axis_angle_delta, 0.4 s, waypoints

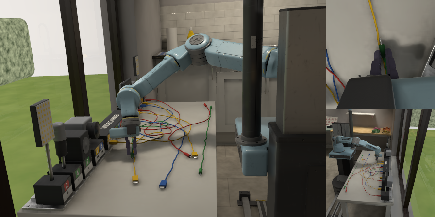R 67 577 29, -38 -9 -92, -25 97 0, 10. Base. Camera -973 291 469, 95 15 -26, 14 -99 -6

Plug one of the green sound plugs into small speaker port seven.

position: -1.9 0.7 4.4; rotation: 0.00 0.00 -1.00 13.4; gripper: 0.0
base: 0.0 0.0 0.0
